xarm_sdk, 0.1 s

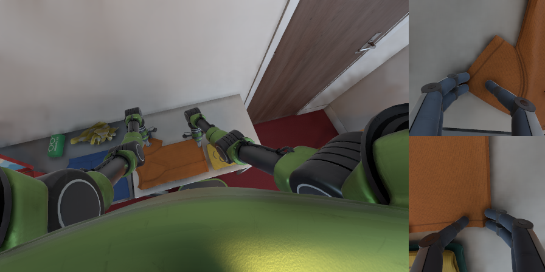R 439 -3 18, 0 0 -100, 99 14 0, 28, tips 0 -23 146, 12 22 147, -12 22 147. L 479 315 18, 0 0 -100, -99 -15 0, 27, tips 0 23 145, 12 -21 147, -12 -21 147. Base. Camera 89 -6 988, 36 -4 -93, -12 -99 0
right.set_servo_cartesian([438.8, -2.7, 18.3, -179.9, 0.2, 98.1])
right.set_gripper_position(189)
right.move_thumb(0.0, -22.8, 145.7)
right.move_index(11.5, 22.3, 146.8)
right.move_middle(-11.5, 22.5, 146.5)
left.set_servo_cartesian([479.4, 315.2, 18.2, -179.8, -0.2, -81.6])
left.set_gripper_position(185)
left.move_thumb(0.0, 23.2, 145.4)
left.move_index(11.5, -21.3, 146.6)
left.move_middle(-11.5, -21.4, 146.7)
base.move(0.0, 0.0, 0.0)

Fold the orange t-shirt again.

right.set_servo_cartesian([437.9, -2.9, 16.2, -179.8, 0.2, 98.1])
right.set_gripper_position(148)
right.move_thumb(0.0, -17.8, 145.7)
right.move_index(11.5, 17.3, 146.7)
right.move_middle(-11.5, 18.5, 146.5)
left.set_servo_cartesian([478.8, 315.1, 16.3, -179.9, -0.3, -81.6])
left.set_gripper_position(142)
left.move_thumb(0.0, 18.1, 145.7)
left.move_index(11.5, -16.4, 146.7)
left.move_middle(-11.5, -16.4, 146.8)
base.move(0.1, 0.0, 0.0)
